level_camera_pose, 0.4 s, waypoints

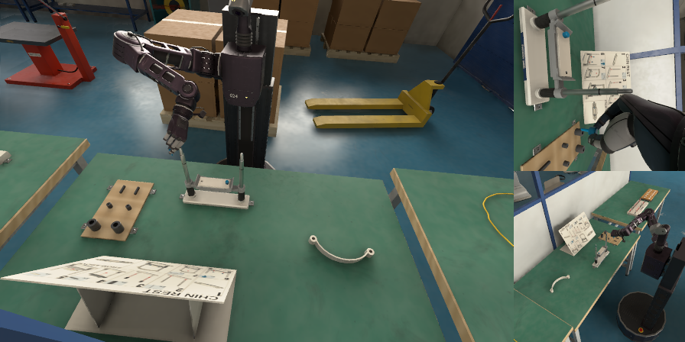R -262 536 585, -58 78 -25, 34 -5 -94, 2, tips 12 29 105, 13 50 106, 5 37 56, -9 35 50, -18 34 45. Base. Camera 741, 4 73 68, 100 -6 0
R434634396442578475534495406002t500500500i500500500m500500500r500500500l500500500 B500500500

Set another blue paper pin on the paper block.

R456635391448578466551496414000t501508498i501492498
